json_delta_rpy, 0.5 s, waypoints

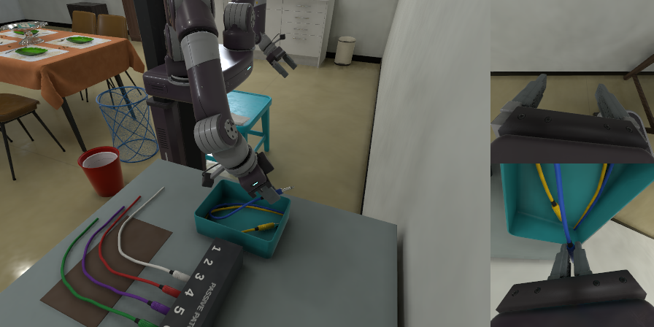R 416 -434 106, 41 37 -84, -62 79 4, 12. L 208 463 100, 79 -4 -61, -14 -98 -11, 94. Base. Camera 552 -912 559, -31 74 -59, 92 39 0

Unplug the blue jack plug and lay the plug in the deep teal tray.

{"right": {"position": {"x": -9.7, "y": -19.9, "z": -63.1}, "rotation": {"roll": -13.7, "pitch": 5.3, "yaw": 10.2}, "grip": 0.00}, "left": {"position": {"x": 0.1, "y": 0.0, "z": 0.0}}, "base": {"forward": -0.1, "left": 0.0, "turn_left": 0.0}}
